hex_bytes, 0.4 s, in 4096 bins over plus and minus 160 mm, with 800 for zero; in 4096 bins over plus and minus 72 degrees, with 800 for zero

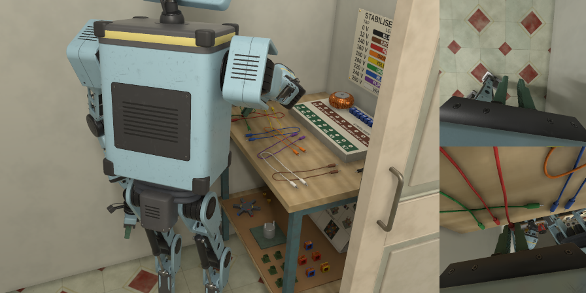R 97 806 1615, -58 79 -21, 34 0 -94, 11. L -409 1208 1303, -25 97 -7, -14 4 99, 20. Base. Camera 1682, -1 52 86, 100 2 0

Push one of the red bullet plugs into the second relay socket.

B129223A17F7B6A80AFEE800800800800800800D0A800800800
